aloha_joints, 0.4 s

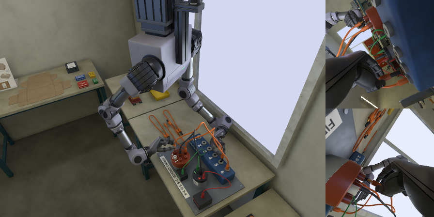R joints -48 4 76 -58 80 -61, 106 -110 981, 92 39 -1, -39 92 10, 8, tips 14 41 124, 22 64 125, 5 64 126, -12 43 55, -28 40 51. L joints -7 -3 64 -92 79 -26, 362 -10 973, 70 -70 -14, 70 71 -5, 9, tips 14 -33 124, 21 -58 126, 5 -57 126, -12 -43 56, -28 -40 51. Torso joints 759. Base. Camera 558 -833 1983, -44 63 -64, 84 53 -6
[-0.128, -0.047, 1.109, -1.609, 1.386, -0.460, 0.10, 0.014, -0.033, 0.124, 0.021, -0.058, 0.126, 0.005, -0.057, 0.126, -0.012, -0.043, 0.056, -0.028, -0.040, 0.051, -0.846, 0.067, 1.325, -1.007, 1.397, -1.057, 0.08, 0.014, 0.041, 0.124, 0.022, 0.064, 0.125, 0.005, 0.064, 0.126, -0.012, 0.043, 0.055, -0.028, 0.040, 0.051, 0.759, 0.000, 0.000, 0.000]

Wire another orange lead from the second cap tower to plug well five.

[-0.128, -0.047, 1.109, -1.609, 1.386, -0.459, 0.00, 0.016, -0.050, 0.119, 0.020, -0.049, 0.123, 0.005, -0.048, 0.121, -0.012, -0.042, 0.056, -0.027, -0.040, 0.051, -0.817, 0.064, 1.281, -1.001, 1.422, -1.057, 0.00, 0.017, 0.065, 0.114, 0.021, 0.051, 0.121, 0.005, 0.051, 0.120, -0.012, 0.042, 0.056, -0.027, 0.039, 0.051, 0.759, 0.000, 0.000, 0.000]
